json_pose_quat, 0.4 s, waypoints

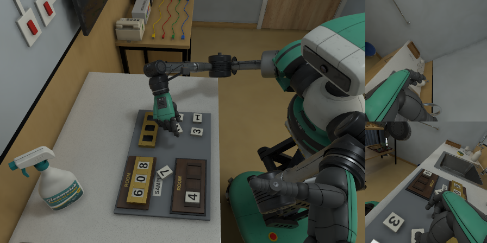R 531 -124 76, -32 8 -94, 24 97 0, 36, tips 15 11 124, 15 82 125, 6 43 74, -10 40 66, -21 39 59. L 514 400 497, 100 -1 8, -3 -95 30, 96, tips 15 12 123, 21 -106 124, 4 -106 125, -13 -107 122, -28 -104 102. Base. Camera 641 479 823, -14 -63 -76, -98 21 0
{"right": {"position": [0.531, -0.124, 0.076], "rotation": [0.168, -0.119, -0.978, -0.020], "gripper": 0.036, "thumb": [0.015, 0.011, 0.124], "index": [0.015, 0.082, 0.125], "middle": [0.006, 0.043, 0.074], "ring": [-0.010, 0.040, 0.066], "little": [-0.021, 0.039, 0.059]}, "left": {"position": [0.514, 0.400, 0.497], "rotation": [0.112, 0.671, 0.100, 0.726], "gripper": 0.096, "thumb": [0.015, 0.012, 0.123], "index": [0.021, -0.106, 0.124], "middle": [0.004, -0.106, 0.125], "ring": [-0.013, -0.107, 0.122], "little": [-0.028, -0.104, 0.102]}, "base": [0.000, 0.000, 0.000]}

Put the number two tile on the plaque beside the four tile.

{"right": {"position": [0.529, -0.157, 0.054], "rotation": [0.171, 0.007, -0.985, 0.005], "gripper": 0.037}, "left": {"position": [0.515, 0.400, 0.497]}}
